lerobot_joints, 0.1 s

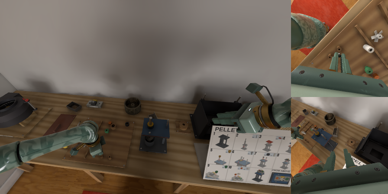R joints 57 80 -57 133 94 -60 -155, 413 -244 349, 46 45 -76, 70 -71 0, 27. L joints 32 54 -64 106 77 -90 19, 345 285 61, -1 0 -100, 84 55 -1, 10. Torso joints 421. Base. Camera 123 9 698, 73 8 -67, 11 -99 0
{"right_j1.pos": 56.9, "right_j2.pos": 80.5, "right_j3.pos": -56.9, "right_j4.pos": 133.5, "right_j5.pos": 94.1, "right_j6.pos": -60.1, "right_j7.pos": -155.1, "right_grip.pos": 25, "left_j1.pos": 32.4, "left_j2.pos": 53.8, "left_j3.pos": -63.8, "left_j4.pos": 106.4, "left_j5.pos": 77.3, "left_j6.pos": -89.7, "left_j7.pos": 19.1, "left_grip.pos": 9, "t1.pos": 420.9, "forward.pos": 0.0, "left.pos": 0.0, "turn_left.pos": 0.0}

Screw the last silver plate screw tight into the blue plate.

{"right_j1.pos": 56.9, "right_j2.pos": 80.4, "right_j3.pos": -56.9, "right_j4.pos": 133.4, "right_j5.pos": 94.2, "right_j6.pos": -60.1, "right_j7.pos": -155.2, "right_grip.pos": 25, "left_j1.pos": 38.0, "left_j2.pos": 51.4, "left_j3.pos": -62.9, "left_j4.pos": 107.7, "left_j5.pos": 84.1, "left_j6.pos": -98.3, "left_j7.pos": 35.3, "left_grip.pos": 6, "t1.pos": 420.9, "forward.pos": -0.1, "left.pos": 0.0, "turn_left.pos": 0.0}
